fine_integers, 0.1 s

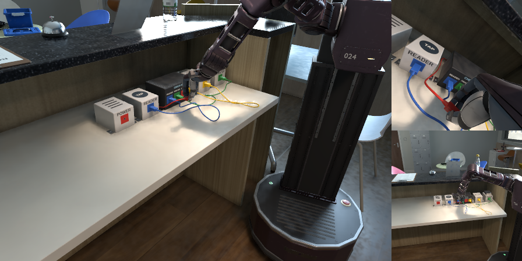R 298 -535 835, 0 -11 -99, -58 -81 9, 8, tips 12 28 105, 17 49 105, 4 49 105, -11 43 102, -23 46 91. Base. Camera 1190 -187 1257, -81 -29 -51, -35 93 4
29837,-53521,83508,28912,-9294,574,836,1234,2836,10456,1712,4947,10543,366,4915,10527,-1074,4343,10232,-2346,4551,9149,0,0,0

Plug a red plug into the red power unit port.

29818,-53520,83528,28915,-9291,567,0,1217,4242,10001,1725,4005,10168,385,4572,10389,-1041,4160,10156,-2340,4548,9150,51,0,28
